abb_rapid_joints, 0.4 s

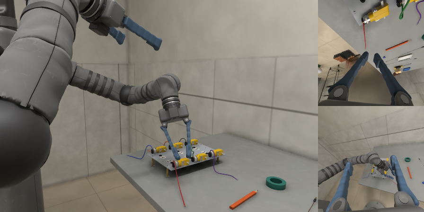R joints 63 46 -20 142 -127 90 14, 424 -82 478, 56 75 -35, 75 -64 -17, 124. L joints 63 21 -66 95 -136 87 124, 562 -57 123, 16 -49 -86, 98 -5 21, 18. Camera 441 -742 402, 6 98 -17, 100 -7 0
T_ROB_R: MoveAbsJ [63.0,46.4,-20.1,141.9,-126.5,90.3,14.5], vmax, fine, tool0;
T_ROB_R: g_MoveTo 124.0;
T_ROB_L: MoveAbsJ [63.5,21.4,-66.5,94.7,-135.9,87.2,123.6], vmax, fine, tool0;
T_ROB_L: g_MoveTo 18.0;

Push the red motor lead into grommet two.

T_ROB_R: MoveAbsJ [63.0,46.4,-20.0,141.9,-126.5,90.2,14.5], vmax, fine, tool0;
T_ROB_L: MoveAbsJ [55.9,15.4,-65.0,84.0,-133.5,83.0,126.9], vmax, fine, tool0;
